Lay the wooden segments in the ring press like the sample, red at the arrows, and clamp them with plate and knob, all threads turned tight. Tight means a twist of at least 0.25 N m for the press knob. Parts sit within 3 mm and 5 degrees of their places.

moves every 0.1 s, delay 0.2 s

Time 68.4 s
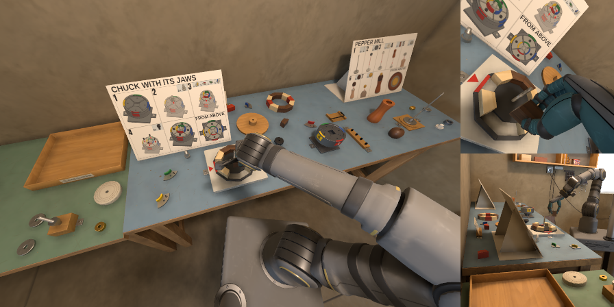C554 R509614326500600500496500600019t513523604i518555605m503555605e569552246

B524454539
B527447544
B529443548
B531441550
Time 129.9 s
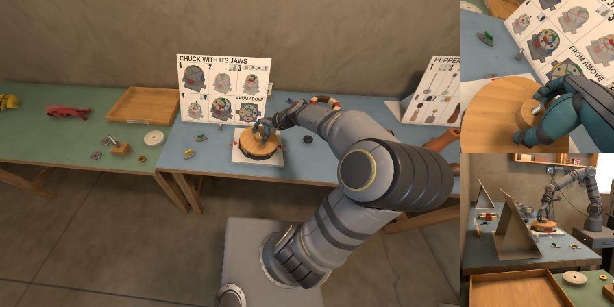C554 R531627365481598490458501591060t513503605i518575605m503575605e552549276

R506500501500502499500
R517499503501505499500
R533498505501511498500
R550498507502519496500
R562499509502526494500
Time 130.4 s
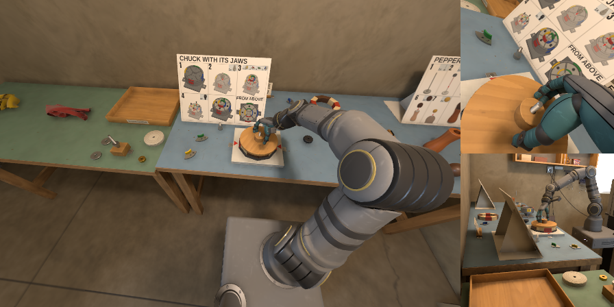C554 R534627366482598491460501592062t513502604i518576605m504576605e553549276

R569499510502532493500
R571499510501535492500
R572499510501537492500
R571501511500537492500
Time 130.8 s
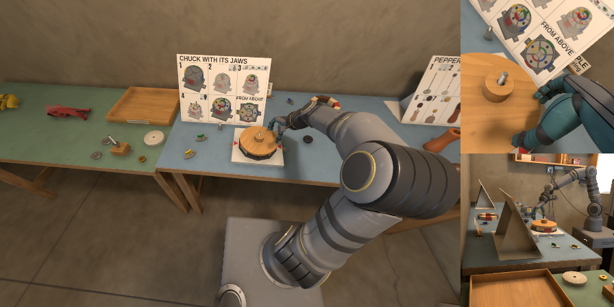C554 R553627368486599497487501599062t513502604i518576605m504576605e552548274

R570504511500536492500
R566509511499533492500
R559513509499528493500
R548516508499521494500
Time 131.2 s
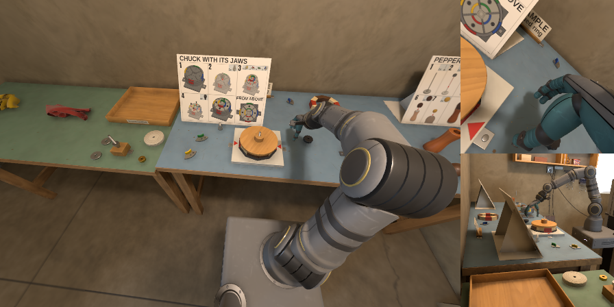C554 R575628372493600501526501597062t513502604i518576605m504576605e553550277

R536516506499515496500
R524513504499510497500
R514508502
hold
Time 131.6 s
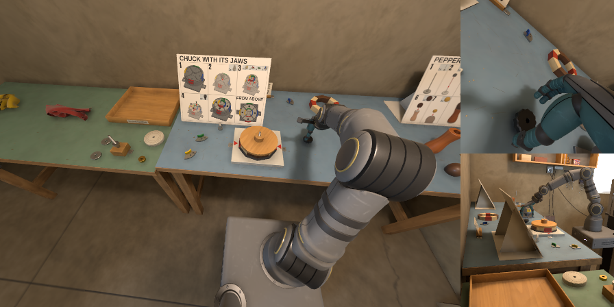C554 R589632374499600500547501588062t513502604i518576605m504576605e555552284

hold
hold
hold
R499509500t500503500i500497500m500497500
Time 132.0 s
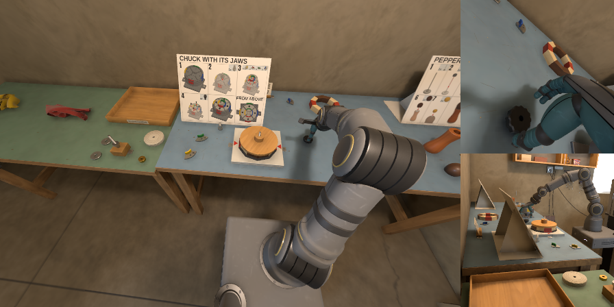C554 R592634374500600500550500587062t513502604i518576605m504576605e555553285

R498518500t500505500i500495500m500495500
R498523499t500505500m500495500
R499521500t499505500i500495500m500495500
R500515500t499505500i500495500m500495500
